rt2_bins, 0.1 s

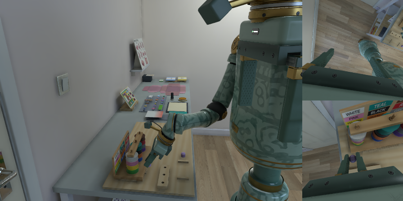R 477 -14 103, 53 -7 -84, -13 -99 -1, 21. L 292 450 500, 0 0 -100, 0 -100 0, 110. Base. Camera 441 725 611, 2 -95 -31, -100 -1 -3

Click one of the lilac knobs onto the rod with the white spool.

0 138 123 141 128 128 128 229 128 128 128 128 128 128 0 128 128 128
